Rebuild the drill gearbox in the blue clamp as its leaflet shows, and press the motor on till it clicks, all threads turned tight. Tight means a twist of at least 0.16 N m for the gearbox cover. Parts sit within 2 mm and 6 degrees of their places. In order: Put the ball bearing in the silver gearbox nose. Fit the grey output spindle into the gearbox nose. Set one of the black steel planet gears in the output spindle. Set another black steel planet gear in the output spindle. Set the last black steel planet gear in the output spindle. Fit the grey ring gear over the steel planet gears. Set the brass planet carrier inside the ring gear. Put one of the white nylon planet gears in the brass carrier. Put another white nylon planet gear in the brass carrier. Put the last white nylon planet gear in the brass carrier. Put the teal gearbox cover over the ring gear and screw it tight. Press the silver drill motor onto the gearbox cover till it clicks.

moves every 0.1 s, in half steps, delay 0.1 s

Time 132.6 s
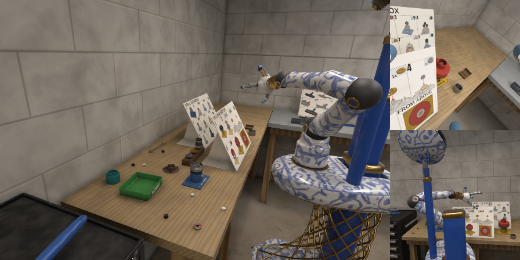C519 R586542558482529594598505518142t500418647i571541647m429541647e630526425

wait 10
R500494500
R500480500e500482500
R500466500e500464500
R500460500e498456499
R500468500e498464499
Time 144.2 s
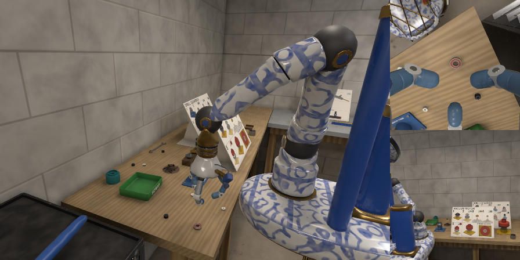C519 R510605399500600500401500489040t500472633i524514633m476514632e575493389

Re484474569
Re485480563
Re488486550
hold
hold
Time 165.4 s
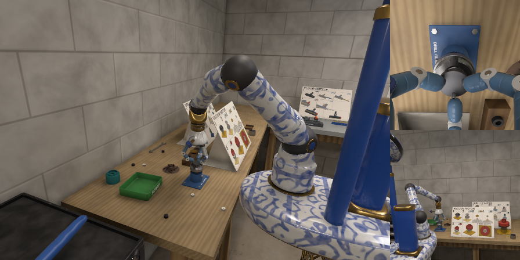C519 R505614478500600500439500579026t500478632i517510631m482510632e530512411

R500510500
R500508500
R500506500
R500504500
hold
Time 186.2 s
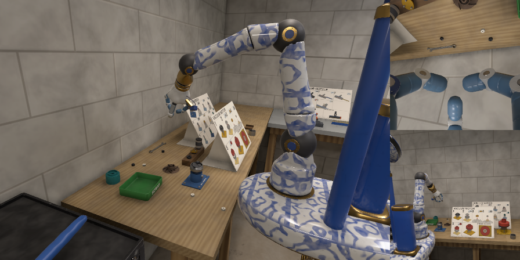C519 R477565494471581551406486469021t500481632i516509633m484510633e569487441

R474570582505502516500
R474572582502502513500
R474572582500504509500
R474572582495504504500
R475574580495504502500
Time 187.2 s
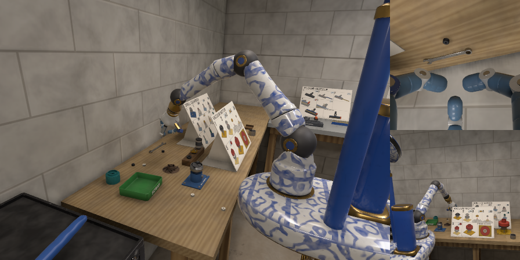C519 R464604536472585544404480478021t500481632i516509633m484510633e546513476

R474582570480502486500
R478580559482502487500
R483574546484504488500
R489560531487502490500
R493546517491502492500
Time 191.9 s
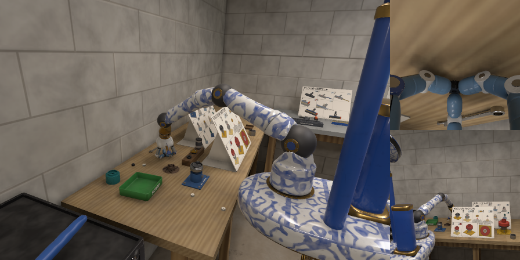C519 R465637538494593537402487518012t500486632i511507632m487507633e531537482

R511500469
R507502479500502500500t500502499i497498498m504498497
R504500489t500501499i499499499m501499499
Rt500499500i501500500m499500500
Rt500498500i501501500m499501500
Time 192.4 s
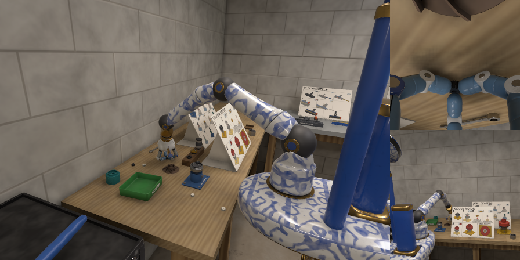C519 R467637532495593538403487518012t500486632i511507632m487507633e531534479

Rt500497500i502501500m498501500
Rt500497500i503502500m497502500
Rt500497500i504502500
hold
Ri503502501
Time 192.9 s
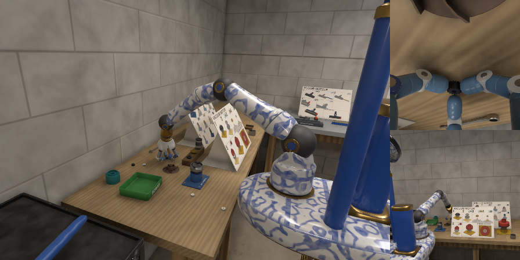C519 R466637532495593537403487518020t500482632i515509631m484509633e531534479

hold
hold
R500498500494500499500i502501501
R500494500489500499500
R501488503483500497500i501500500
R499484502479500497500
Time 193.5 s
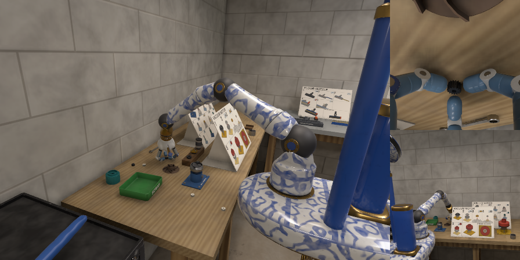C519 R466636532495594532402489519022t500481632i516510632m484509633e533535482

R498484503474500497500i500499500
R498484503471500495500t500500501
R499482502471500495500
R501486503474500497500
R499492502480500498500
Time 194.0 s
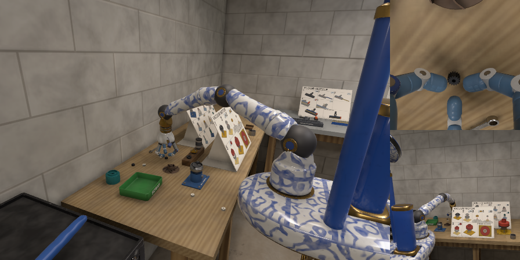C519 R466632532499600509402497521022t500481633i517509632m484509633e534545488

R499498502485500498500m500501500
R500502500492500498500
hold
hold
hold
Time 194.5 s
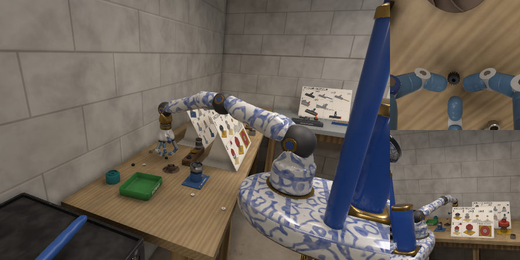C519 R466631532500600500402500521022t500481633i517509632m484510633e533550489

R499504502504500498500
R499508502505500496500
R500514500505500496500
R502520501505500496500
R501520503
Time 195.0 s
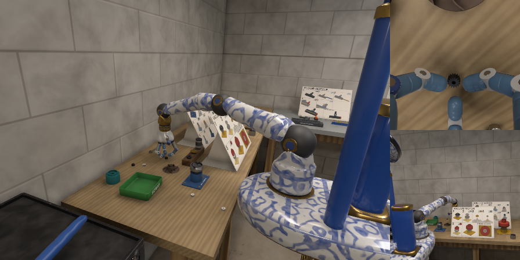C519 R467634532503600503402502521022t500481633i517509632m484510633e531552487

R499516502
R500508500
hold
hold
Rt500503500i498499501m502498500
Rt500505500i496498501m504497500
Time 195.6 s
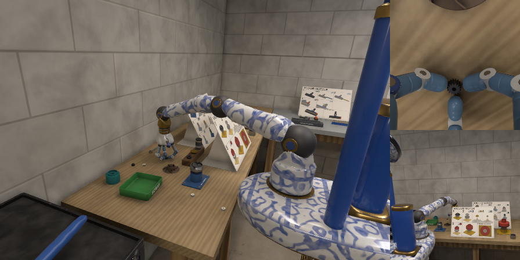C519 R467637532503600504402503521022t500481633i517509632m484510633e531553487

Rt500505500i496498500m504497500
Rt500502500m502499500
Rt500502498i496498497m504498497
Rt500503498i495497497m505497497
hold
hold
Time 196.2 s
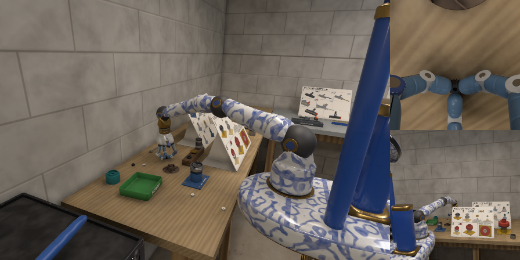C519 R467636532503600504402503521011t500487632i512507632m488507632e531553487

Rt500503498i495497497m505497497
Rt500504497m506497496e494496494
Ri494497496e490494490
Rt500505497i493496496m507496495e489494487
Ri492496495m508496494
Rt500506496m509495494
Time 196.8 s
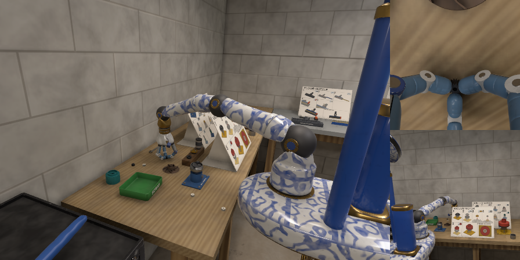C519 R466636532503600504402503521011t500487632i512507632m488507632e529552485

Ri491495494
Rt500507496m510494493
hold
R502500501
R502490501
R503476499500498500500
R508458491500496500500m509495493
R515446478500494500500t500506496i492496495m508495494
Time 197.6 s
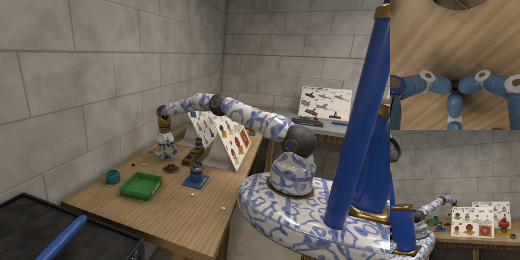C519 R467633532503600504402503520011t500487632i512506632m488507632e530547485

R527440460500492500500
R538440441500488500500
R548446431498486499500m508496494
R552452424498486499500t500505496
R555460419498486499500
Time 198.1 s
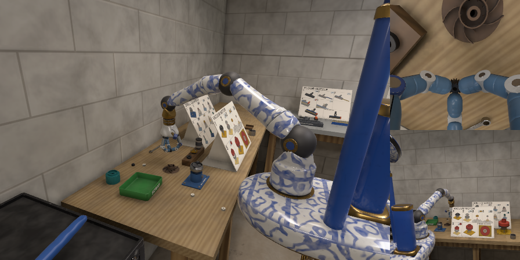C519 R475619519502600505401502510011t500487632i512507632m488507632e541521479

R557466415499486497500
R557472415498484496500
R555476414497484498500
R555480414498486499500
R557484415498486499500
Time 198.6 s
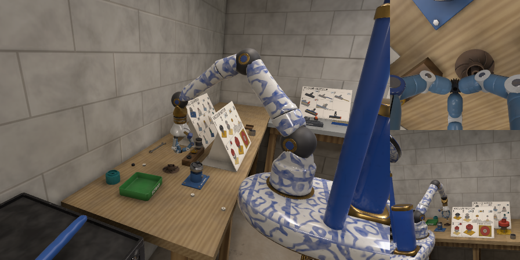C519 R490611496502600506400502496011t500487632i512507632m488507632e553502467

R551488421497488498500
R545492433497490498500
R534498448499494497500
R524502461499496497500
R513502477
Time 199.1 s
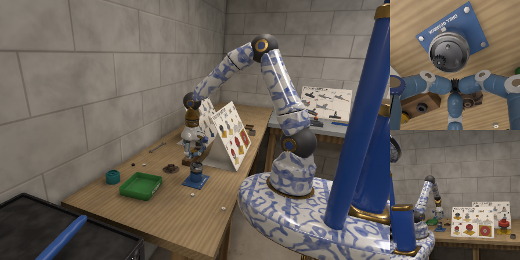C519 R501609479502600506401502487011t500487632i512507632m488507632e560494457

R504500493498498499500
hold
R500500500
hold
Rt500506496i491496494m508494494
hold
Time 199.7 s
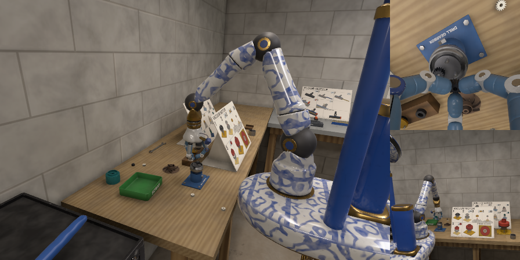C519 R502609477502600505401503486011t500487632i512507632m488507632e561494457

R500504500
R502508501
R502512501
R502512501
R500510500
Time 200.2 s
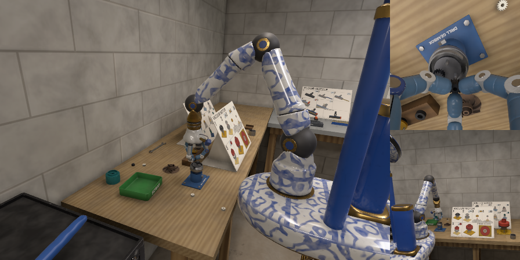C519 R503611477502600505401503486011t500487632i512507632m488507632e560494458

R500510500
R500508500
R500506500
R500504500
R500504500
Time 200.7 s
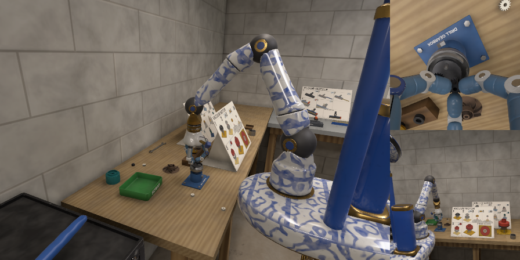C519 R503614477502600505401503486011t500487632i512507632m488507632e559495458

R500504500
R500504500
R500504500t500505497i492496495m508495494
R500504500
R501504498
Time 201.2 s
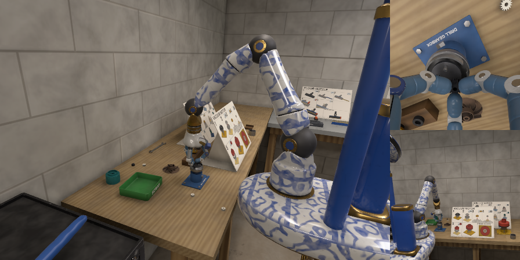C519 R502615477502600505401503486011t500487632i512507632m488507632e558496459

R500504500
R500502500
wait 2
Rt500503498i496498497m504497497
Rt500501500i499500500m501500500
Rt500499500i501500500m499500500
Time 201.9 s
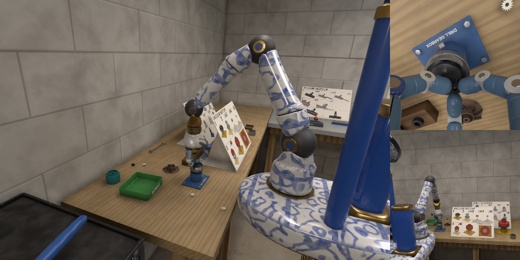C519 R503615477502600505401503486011t500487632i511507632m488506632e558496459

Rt500498500i502501500m498501500
Rt500497500i503501500m497501500
Rt500497500i503502500m497502500
hold
hold
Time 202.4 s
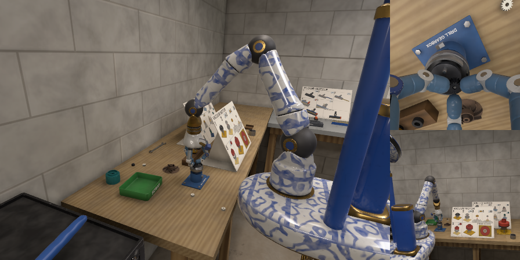C519 R503615477502600505401503486017t500484632i514508632m485508633e558496459

Rt500499500m500501500
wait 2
R497484501501498503500
R491470504502496508500t500498500i502501500m499501500
R473468512507492516500
R451476521512490520500t500499500
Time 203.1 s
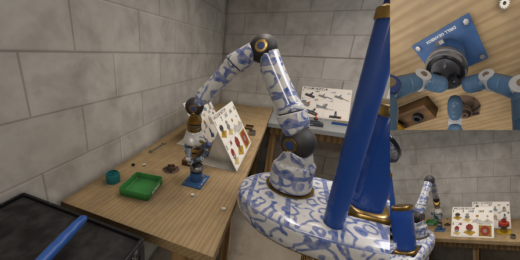C519 R501611478498600507401499484021t500481632i516509632m484509633e560494457

R433484529514486524500
R424490533515482527500
R419498534517478528500
R413504536517476526500
R409508538519476522500
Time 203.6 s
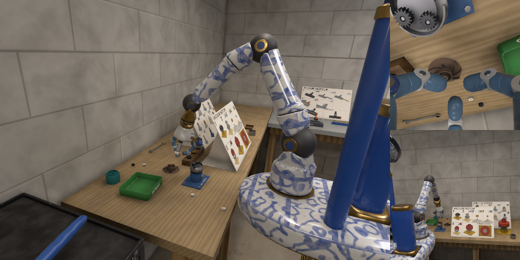C519 R482609486475595517407481468022t500481632i517510632m484510633e556496459

R405512538517474519500
R402516539515474513500e452544537
R402518543514474508500
R402522543511474501500
R400526542508474498500
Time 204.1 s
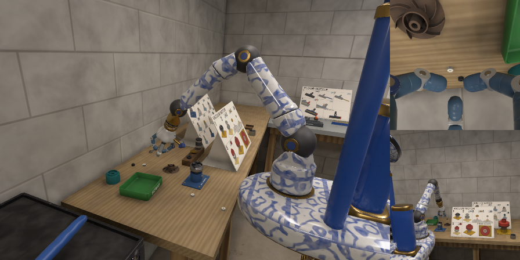C519 R456612497460589521420478445022t500481632i517510632m484510633e543510469

R401530541505476491500
R404534540502478488500
R416540535501480487500
R431542528498484487500
R455542518498488487500
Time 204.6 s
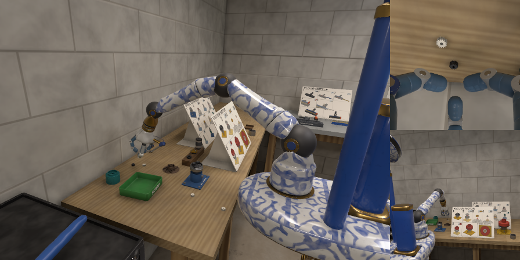C519 R433621507467593515430486430022t500481632i517510632m484510633e527539478

R474538510499492490500
R489524503
R497508501500498500500
hold
hold
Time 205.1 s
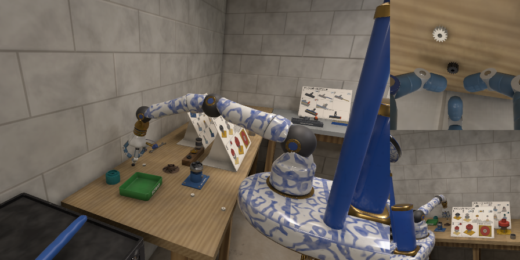C519 R428627509471595512433489426022t500481632i517510632m484510633e522550476

hold
R496514502
R494528506
R493538505
R494538506
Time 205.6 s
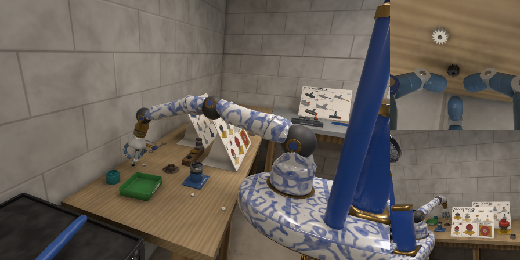C519 R427631510471595512433489426022t500481632i517510632m484510633e520555475

R496530502
R497522501
R500510500
R500504500
hold
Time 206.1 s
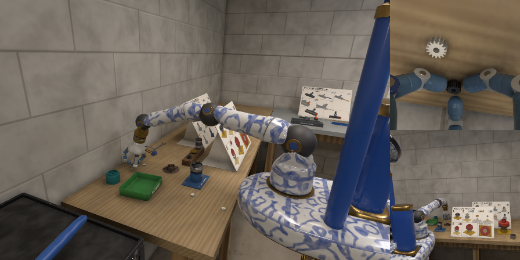C519 R427637510471595512433489426022t500481632i516510632m484510633e519559475

Rt500503500i499499501m502498500
Rt500505500i497498501m504497500
Rt500505500m504497500
Rt500504500i497498501m504498500
Rt500499500i501500501m501500500
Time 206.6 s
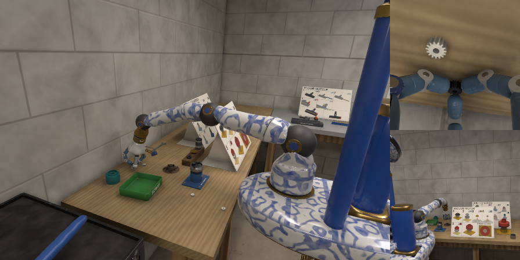C519 R427637510471595512433489426014t500486632i513508632m487507633e519559475

Rt500501499i498499499m503498498
Rt500503498i496497497m506497496
Rt500505497i494496496m507496495
hold
Rt500503498i495497497m505498497
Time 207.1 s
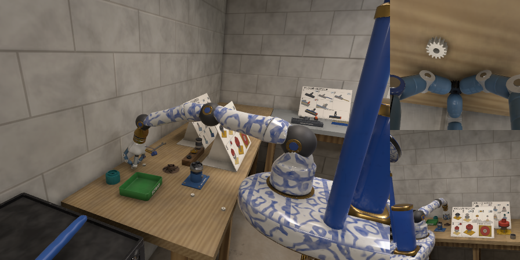C519 R427637510471595512433489426012t500486632i513507632m488507632e519559475

Rt500502498i496498497m504498497
Ri495497497m505498497
Ri496498497m504498497
R501500498t500502499i496498498m504498498
R500500491501496498500
R501500482502492497500
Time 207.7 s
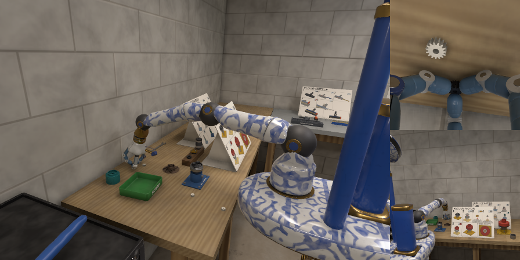C519 R427637510471595512434490426012t500486632i513507631m488506632e519558475

R501500473503486495500
R503500470501482494500
R505500466501480494500
R507502467501478494500
R511502469502478492500
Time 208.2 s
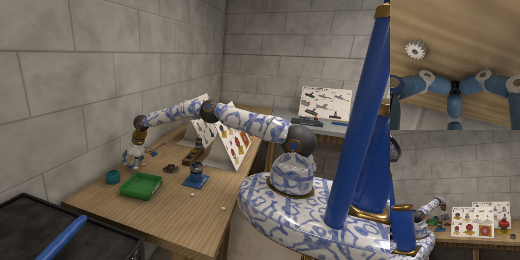C519 R428637502474596510447494416012t500486632i512507632m488506632e519554474

R512502475500478491500
R514502476500478491500t500503498i495498497m505498497
R516502479499478493500i495497496m506498497
R519502483499478493500t500504498i494497496
R520502486500478491500
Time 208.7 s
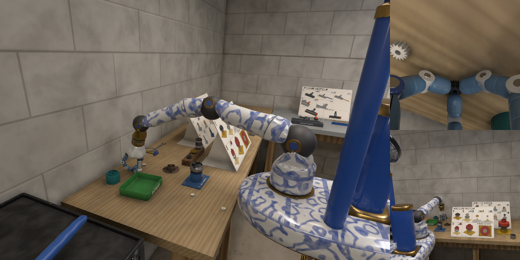C519 R432637496479598506464498407012t500486632i512507631m488506632e520551474

R522502489499478490500
R525502493499478490500
R527504497499478490500
R530504501499478490500
R530504503498478492500
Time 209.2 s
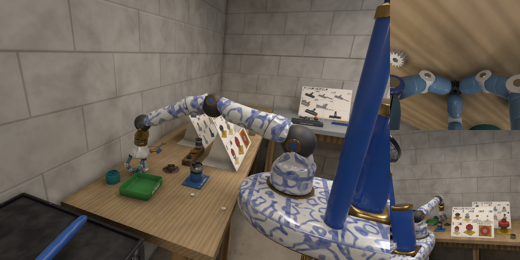C519 R438637494486599502483500401011t500486632i512507631m488507631e522549476

R533504507498478492500
R535504511499480490500
R534506512499482490500
R528506511498486492500
R522506510498488495500t500503499i495498497m504498499
